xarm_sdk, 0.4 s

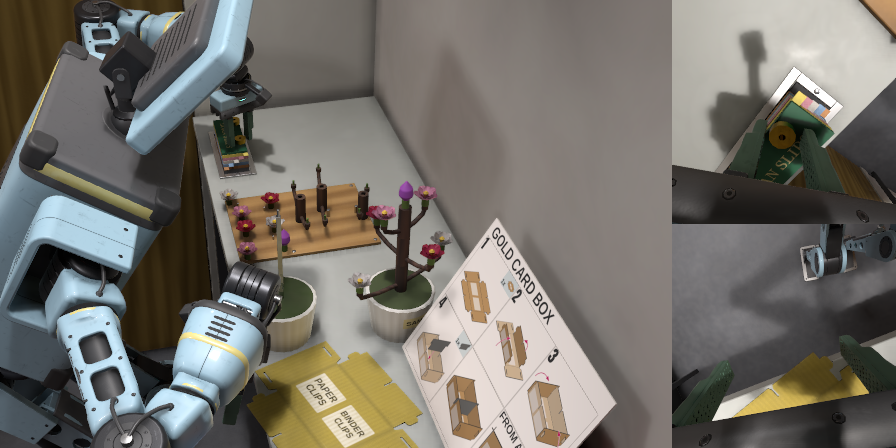R 289 -296 79, -20 0 -98, 0 100 0, 110. L 284 483 70, 1 0 -100, -83 -57 0, 36. Base. Camera 390 -1347 1183, 5 80 -60, 100 -6 0
right.set_servo_cartesian([289.4, -296.2, 79.0, 180.0, -11.5, 179.8])
right.set_gripper_position(850)
left.set_servo_cartesian([283.6, 482.9, 69.9, -179.8, -0.2, -55.6])
left.set_gripper_position(275)
base.move(0.0, 0.0, 0.0)

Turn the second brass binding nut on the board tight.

right.set_servo_cartesian([289.4, -296.2, 78.9, 180.0, -11.6, 179.8])
left.set_servo_cartesian([283.7, 482.9, 70.1, -179.8, -0.2, -55.5])
left.set_gripper_position(120)
